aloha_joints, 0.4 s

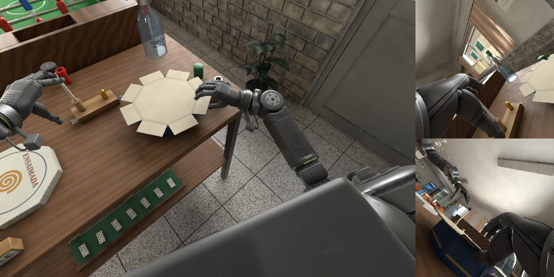R joints 5 26 1 99 113 -53 -81, 515 -167 71, 49 69 -53, 26 47 84, 32, tips 13 16 104, 18 61 105, 3 60 105, -11 61 102, -23 62 92. L joints 73 70 -82 124 21 -32 66, 553 181 173, 52 -24 -82, -74 35 -57, 81, tips 13 11 103, 18 -89 104, 3 -90 105, -11 -90 102, -24 -88 86. Torso joints 618. Base. Camera 117 -26 515, 50 -20 -84, -37 -93 0
[1.277, 1.213, -1.427, 2.163, 0.363, -0.564, 1.145, 1.00, 0.013, 0.011, 0.103, 0.018, -0.089, 0.104, 0.003, -0.090, 0.105, -0.011, -0.090, 0.102, -0.024, -0.088, 0.086, 0.082, 0.451, 0.011, 1.724, 1.969, -0.926, -1.410, 0.40, 0.013, 0.016, 0.104, 0.018, 0.061, 0.105, 0.003, 0.060, 0.105, -0.011, 0.061, 0.102, -0.023, 0.062, 0.092, 0.618, 0.000, 0.000, 0.000]

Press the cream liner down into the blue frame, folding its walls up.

[1.277, 1.213, -1.427, 2.163, 0.362, -0.564, 1.145, 1.00, 0.013, 0.011, 0.103, 0.018, -0.089, 0.104, 0.003, -0.089, 0.105, -0.011, -0.090, 0.102, -0.024, -0.088, 0.086, 0.041, 0.501, 0.045, 1.775, 1.975, -0.932, -1.364, 0.40, 0.013, 0.016, 0.104, 0.018, 0.061, 0.105, 0.003, 0.060, 0.105, -0.011, 0.061, 0.102, -0.023, 0.063, 0.092, 0.618, 0.000, 0.000, 0.000]
